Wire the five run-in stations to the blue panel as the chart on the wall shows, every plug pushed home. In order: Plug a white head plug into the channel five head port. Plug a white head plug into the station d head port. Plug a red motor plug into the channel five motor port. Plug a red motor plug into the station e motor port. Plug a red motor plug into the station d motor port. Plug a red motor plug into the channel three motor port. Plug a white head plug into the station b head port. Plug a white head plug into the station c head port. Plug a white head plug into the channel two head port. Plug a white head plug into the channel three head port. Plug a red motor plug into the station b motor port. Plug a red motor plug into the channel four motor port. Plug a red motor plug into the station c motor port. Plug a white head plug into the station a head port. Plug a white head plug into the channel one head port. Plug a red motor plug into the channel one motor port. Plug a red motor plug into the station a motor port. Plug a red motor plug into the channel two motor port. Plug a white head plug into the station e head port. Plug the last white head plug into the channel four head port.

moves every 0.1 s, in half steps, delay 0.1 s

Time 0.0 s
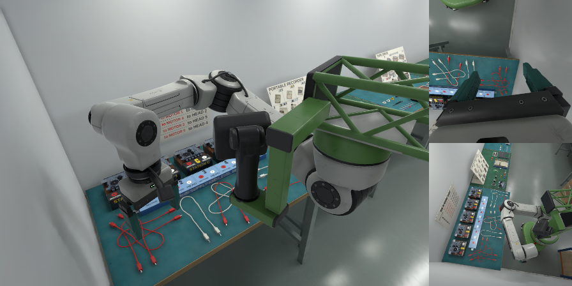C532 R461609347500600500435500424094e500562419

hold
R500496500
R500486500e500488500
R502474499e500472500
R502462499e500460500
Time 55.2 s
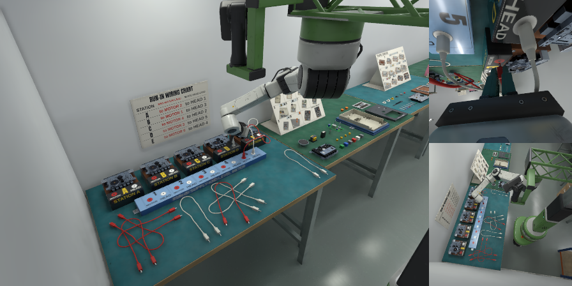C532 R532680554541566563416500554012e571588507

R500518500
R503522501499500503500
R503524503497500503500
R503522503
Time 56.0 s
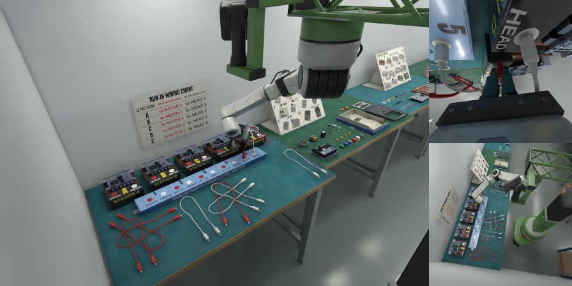C532 R531683554540566563416500554012e570590506

hold
R500500500500500500500
hold
hold
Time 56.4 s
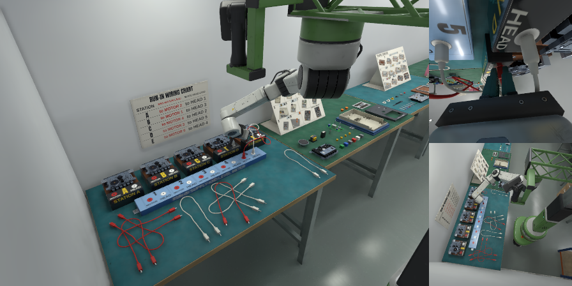C532 R531683554540566563416500554012e570590506

hold
hold
R500500500500500500510
R500500500500500500506
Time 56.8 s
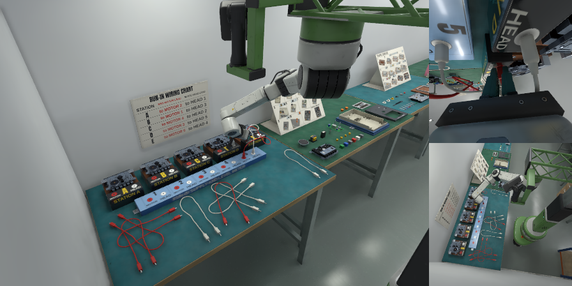C532 R531683554540566563416500554012e570590506

hold
hold
hold
hold
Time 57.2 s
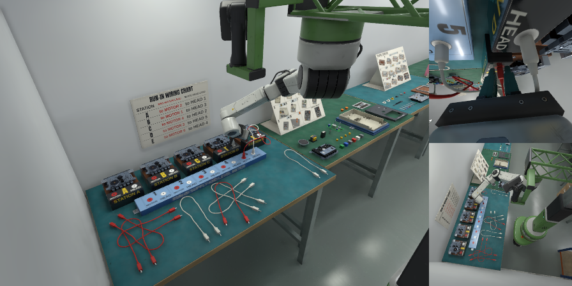C532 R531683554540566563416500554018e570590506

R501500497500500500508
R499496496
R495488493
R487470481
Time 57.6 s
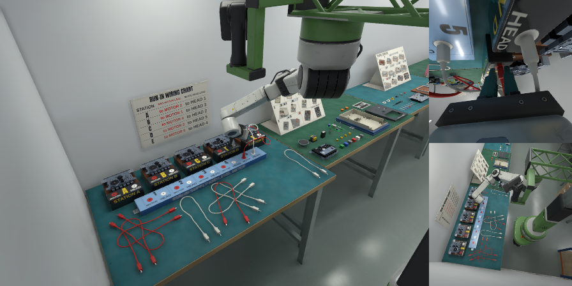C532 R531682553540566563416500554026e570589506

R479454467
R473440457
R469432452e497470510
R469428450e483456513
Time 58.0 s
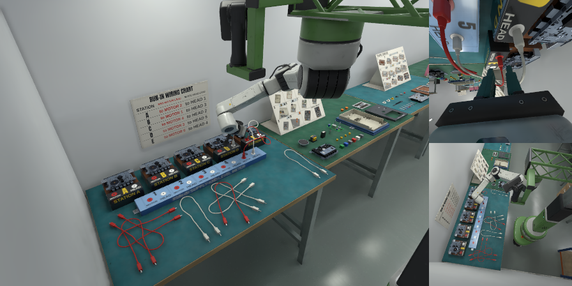C532 R525670545540566564416499553026e570583508

R474432448e473446514
R482444451
R493460458e481466507
R500476470e481470505
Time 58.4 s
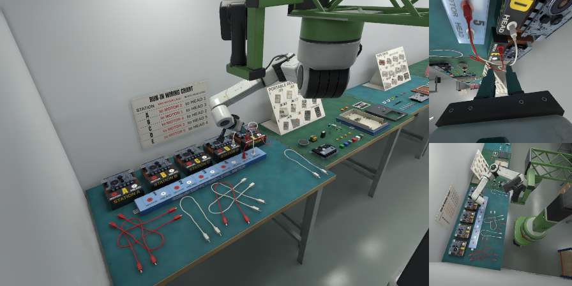C532 R522658534540566564416499553026e566573511

R503490484e486478503
hold
hold
R499498498
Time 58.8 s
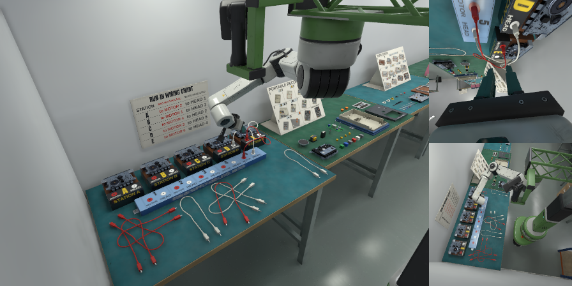C532 R522657532540566563416500554026e564570511

R499498498
B500504499
B500515499
B498528500
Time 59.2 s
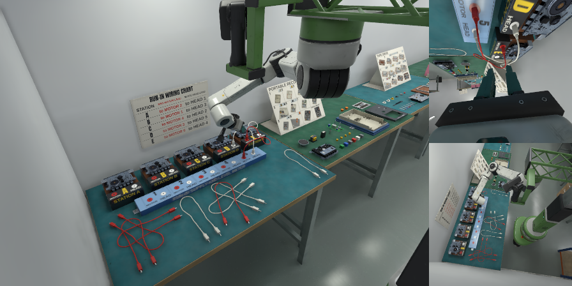C532 R520657531540566563416500554026e562570509

B497537500
B497544500
B497547500
B497546500
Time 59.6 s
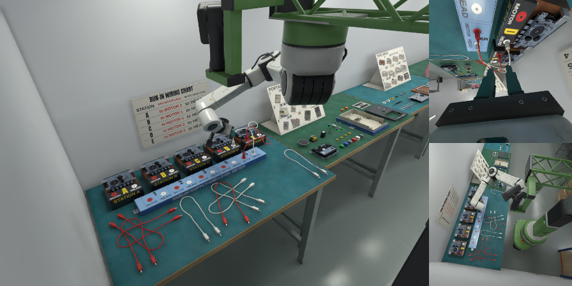C532 R504657519540566563416500554026e546570498

B497541500
B498532500
B499520500
B499508500
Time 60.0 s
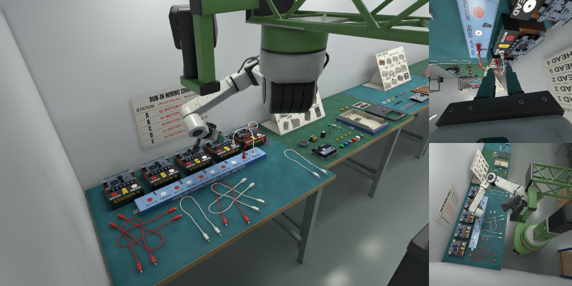C532 R493657511540566563416500554026e535570490

hold
hold
hold
hold
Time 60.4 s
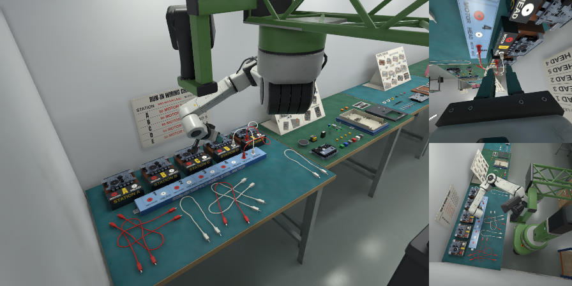C532 R493657510540566563416500554026e535570489

hold
R502502495498498501500 B500500500
R506504487493496505500
R515510471484490510500
R526518454475484513500
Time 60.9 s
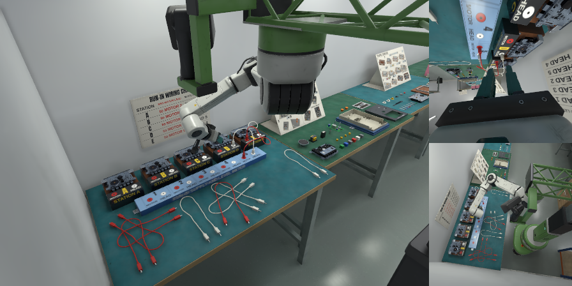C532 R493658508537569562415499552026e539569489

R532526437464480518500
R537530427456476520500
R540532423454474519500e612496480
R541532421453474517500
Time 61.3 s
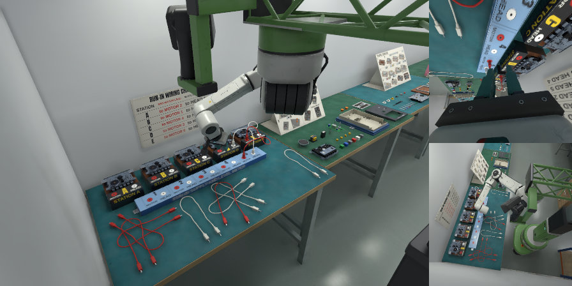C532 R501664495518587545407500538026e560567487

R541532419451474516500
R541532421450474514500
R541532421448474510500
R541532421450474508500e558510472
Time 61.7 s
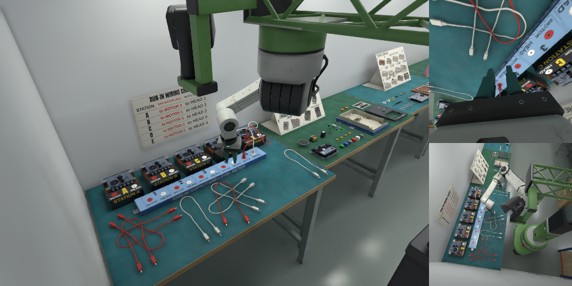C532 R509670478503599513402500519026e577566481

R539532422449474506500e546520475
R539534422448474504500e532530478
R540534423449472500500e526544478
R542534423448472498500e528572466
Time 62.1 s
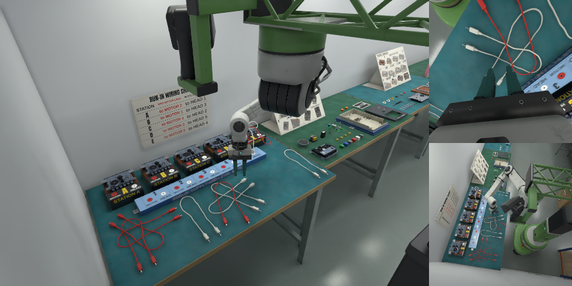C532 R518677461500597477400500500026e585573476

R541532421449474495500e515582467
R539532420450474493500e503586467
R538530424452474490500e489584470
R536528429455476489500e483580470
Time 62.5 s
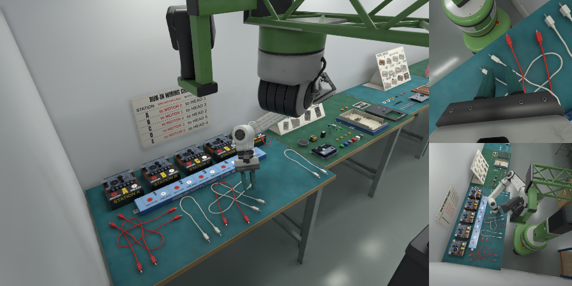C532 R526684444512582444402500480026e586591469

R529522445467482491500e480560480
R518516463478486493500e487544481
R511506483488492496500e494530485
R504502492e501520487
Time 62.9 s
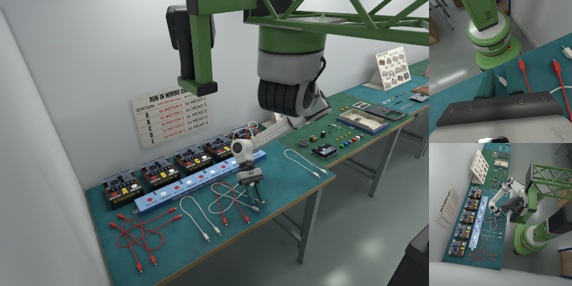C532 R532689434524567429405500468026e584601464

Re502508493
hold
hold
hold
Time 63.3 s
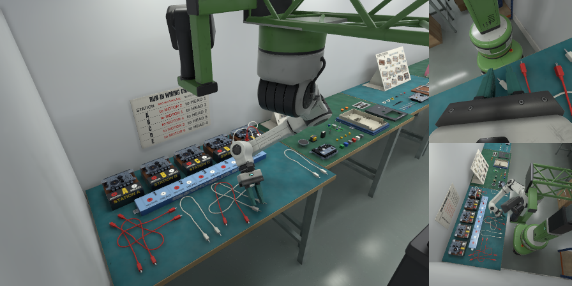C532 R532689433524566429405500467026e584602464

hold
hold
hold
R499500498
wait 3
R497500499
R492502495499500498500
R479506484497498499500
R467512474496496500500
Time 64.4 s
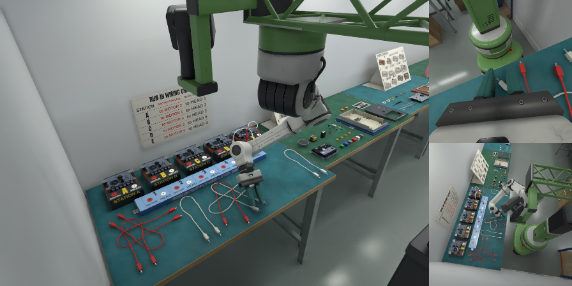C532 R530689433525566429406500467026e582604464

R457516465495496498500
R455520463495496498500
R464524473496496500500
R479526482e473530491
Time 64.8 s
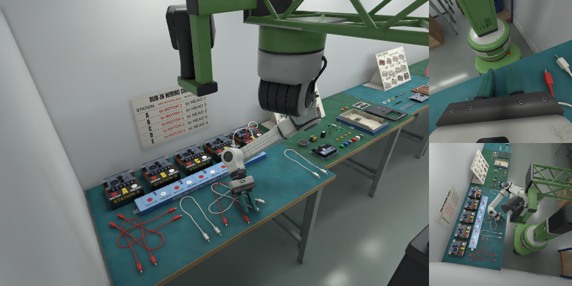C532 R522693425528562427407500464026e572610464

R491526493e485522488
R497522497500500500500e491514493
R500514500
R500506500
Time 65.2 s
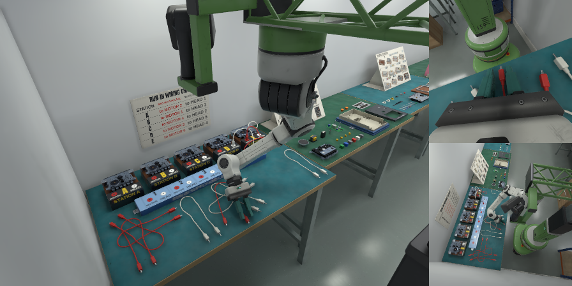C532 R520698424529562427407500464026e570614463

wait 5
R500500500500500500474
hold
hold
hold
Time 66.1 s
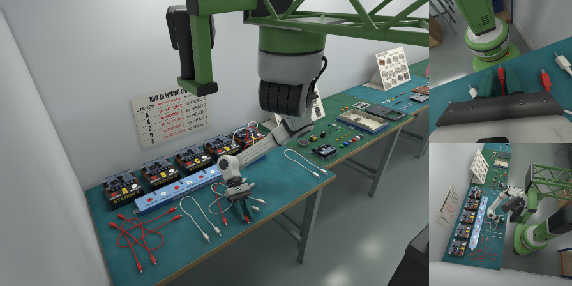C532 R520699424529562427407500464023e570614463

hold
hold
R500498500
R500494500
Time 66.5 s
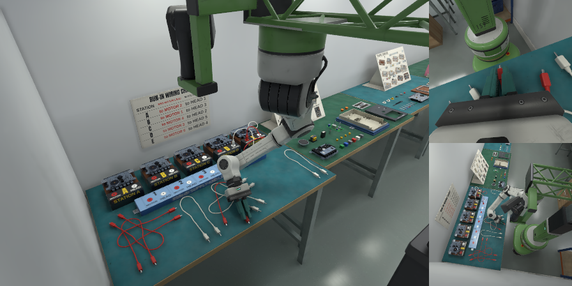C532 R520699424529562427407500464012e570614463

R499482503
R499468509504498500500
R495458527513496506500
R490454553523492511500
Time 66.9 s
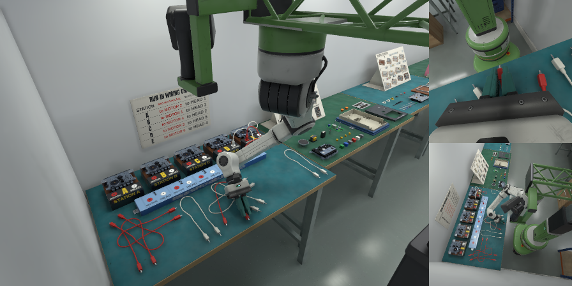C532 R519693427528566430407500462012e572609466

R481458577531488514500e509444535
R476468598539484518500e502444535
R474478610544482522500e504442533
R474482614545482524500e508444527
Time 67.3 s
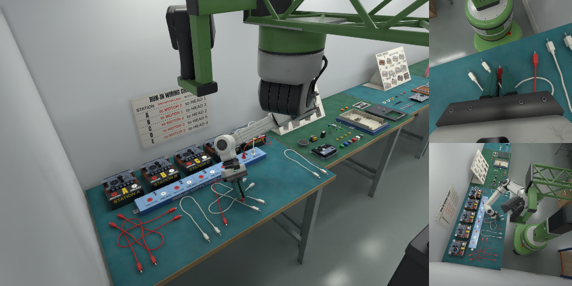C532 R515686446525585454412500452012e573597473

R473482617544482527500e512446521
R473482617542482527500e518452515
R474482616543482529500e525458506
R474482616541482532500e529468498
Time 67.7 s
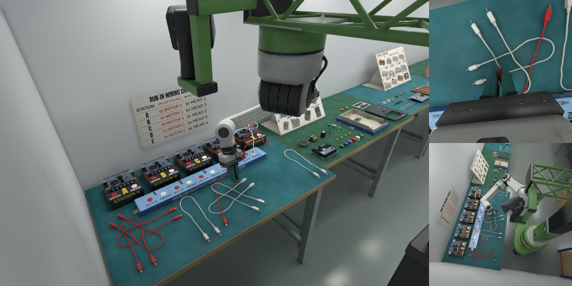C532 R509682471510598486419500441012e577587476

R473482617540482532500e533476492
R473482617540482532500e536484487
R475482618538482535500
R474482616537482537500
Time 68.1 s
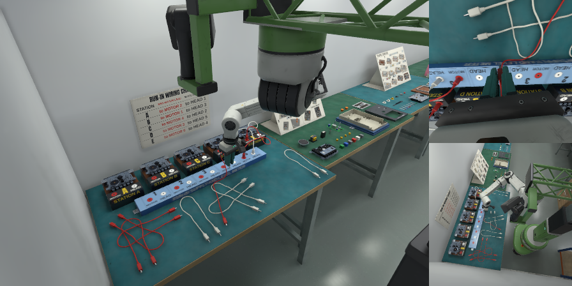C532 R503678496486598514428500430012e583583474

R474484614535484538500
R474486610533484537500e519504487
R476492598530486534500e496486508
R480502580523488528500e475470526
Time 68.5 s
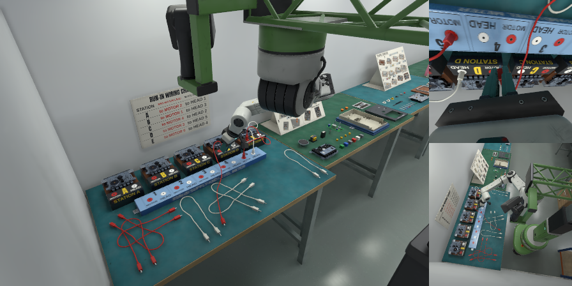C532 R498675520459585533437500422012e586582473

R484514555513492519500e462472531
R488522532508496510500e459480528
R493520515e465486521
R498512505e476488515
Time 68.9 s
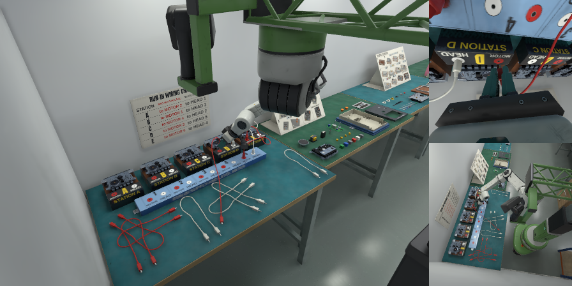C532 R495679528450579537441500419012e578577479

R501506502e486490509
Re493496505
R500500500
hold
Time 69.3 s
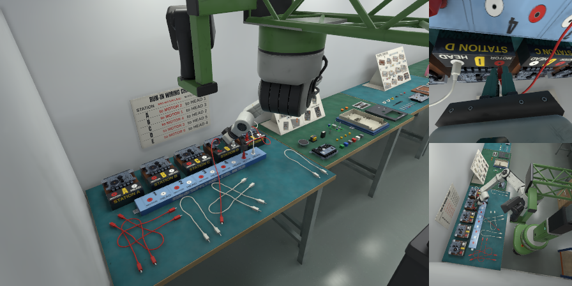C532 R495680528451579537440500420012e576575480

hold
hold
R498504501
R498508501e491502503
R498514501e485502506
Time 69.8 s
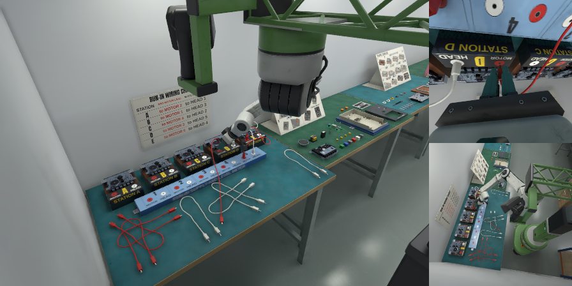C532 R494681528451579537440500420012e575575480

R498520501e476498511
R496522501497500499500e469496514
R496524501497500497500e461490516
Re465492515
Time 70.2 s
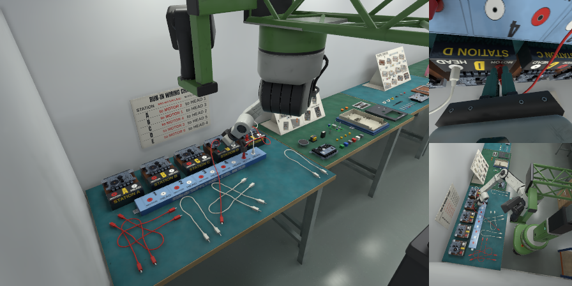C532 R494684528451579536440500420012e570574483

hold
R499506498500500500500e503510497
R501500497501502502500e514514493
hold
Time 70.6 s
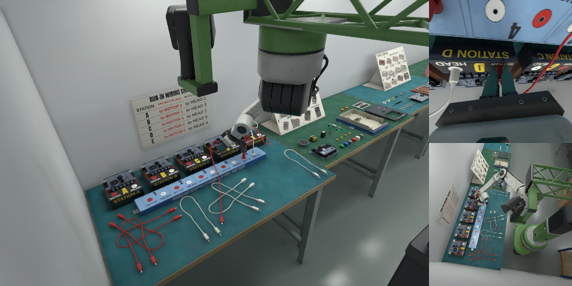C532 R494684529450579537440500420012e571574483

R499500498500500500500
hold
hold
R499500498500500500514
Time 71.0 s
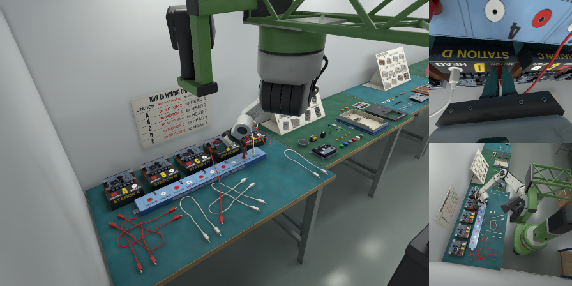C532 R494684528450579537440500420012e571575482

hold
hold
hold
hold
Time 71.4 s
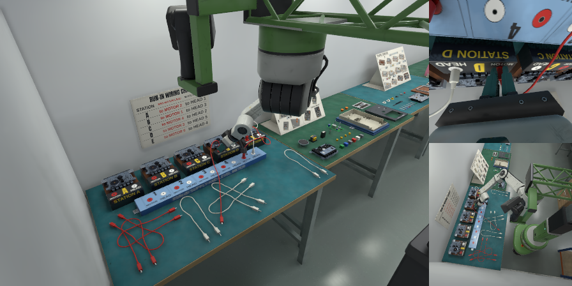C532 R494684528450578537440500420017e572575482

hold
hold
hold
R502496499
R505492496
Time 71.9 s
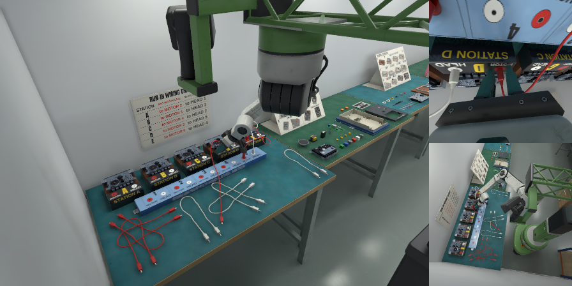C532 R494684528450579537440500420026e571575482

R514480491e519486495
R524464483e535472491
R533448475e555464482
R543438465499500498500e574464469
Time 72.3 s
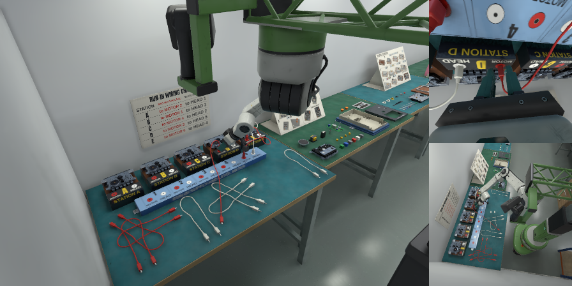C532 R498678526450579537440500420026e580570480

R537438456496504495500e569468466
R525454446492508490500e550476473
R506478436485512482500e517494489
R489500425476520475500e489518504
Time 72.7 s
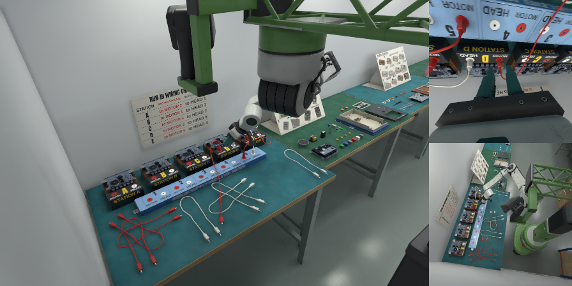C532 R505667516456582536437500422026e591566474

R475516415469526469500e459530522
R467524410466526466500e430528536
R466528408464526466500
R466528408461528470500
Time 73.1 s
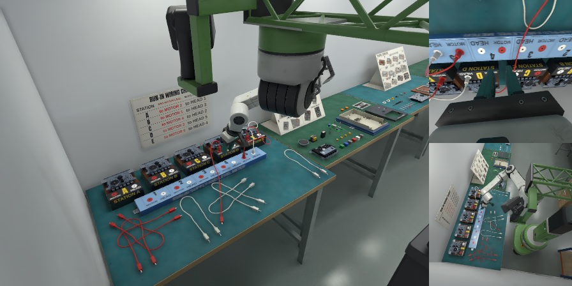C532 R500670498481596522424500435026e579571480

R466528408460530472500
R466528406459528475500
R468528407457528475500
R469526409458528477500e442560498
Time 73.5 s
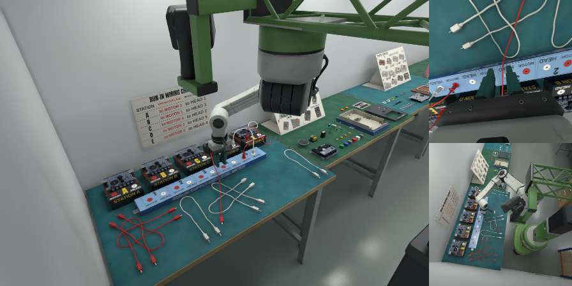C532 R493676478503600494412500453026e562580484

R467524410457526482500
R468526407456526484500
R469526409455528487500
R469526409453528488500
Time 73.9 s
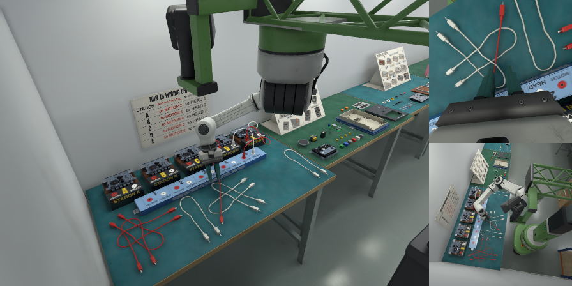C532 R486682459512591461404500471026e553594481

R468524414454526491500
R470524417457526494500
R477520432464522496500
R485514452476516498500
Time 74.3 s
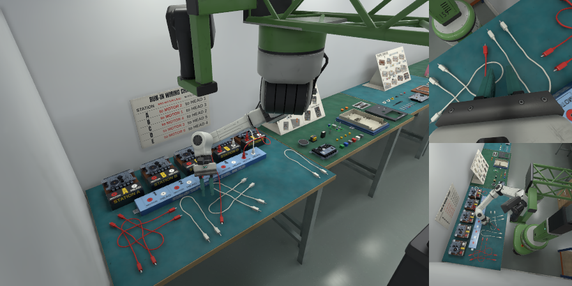C532 R479687441506573432400500491026e549609473

R490508472485508499500
R496504489494504500500
R499500496
hold
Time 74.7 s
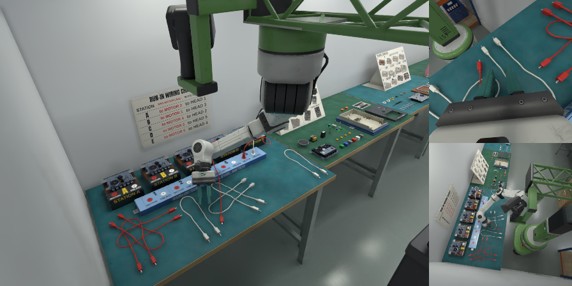C532 R478689436502566425400500497026e549612470

hold
hold
R505500496
R512502491498500501500
R527506481496500500500
